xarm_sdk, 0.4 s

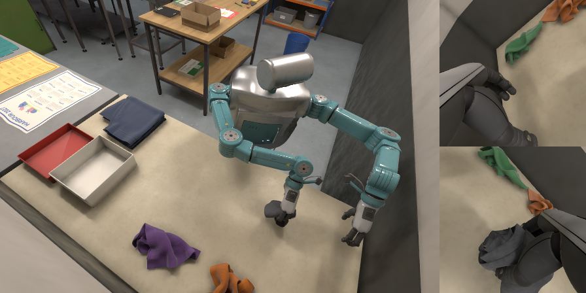R 596 84 874, 0 0 -100, 95 -32 0, 28, tips 15 25 125, 21 67 125, 4 69 126. L 660 283 947, 0 0 -100, -97 23 0, 70, tips 15 -4 125, 21 -89 126, 4 -89 125. Base. Camera 928 -207 1684, -62 0 -79, -9 99 7
right.set_servo_cartesian([595.8, 84.3, 874.2, 179.9, -0.1, 71.2])
right.set_gripper_position(246)
right.move_thumb(15.4, 25.4, 124.6)
right.move_index(21.2, 67.2, 125.2)
right.move_middle(4.1, 69.2, 125.8)
left.set_servo_cartesian([660.0, 283.1, 947.3, -179.8, -0.2, -103.2])
left.set_gripper_position(618)
left.move_thumb(15.0, -4.5, 124.7)
left.move_index(21.2, -89.1, 125.5)
left.move_middle(4.3, -89.3, 125.3)
base.move(0.0, 0.0, 0.0)

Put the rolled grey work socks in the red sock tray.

right.set_servo_cartesian([606.4, 62.6, 904.9, 179.4, 0.1, 72.4])
right.set_gripper_position(209)
right.move_thumb(15.4, 27.1, 124.1)
right.move_index(21.2, 64.2, 124.7)
right.move_middle(4.1, 67.0, 124.8)
left.set_servo_cartesian([659.9, 283.0, 947.3, -179.8, -0.2, -103.2])
left.move_thumb(15.2, -4.8, 124.8)
left.move_index(21.1, -89.7, 125.4)
left.move_middle(4.3, -89.6, 125.3)
base.move(0.0, -0.2, 0.0)
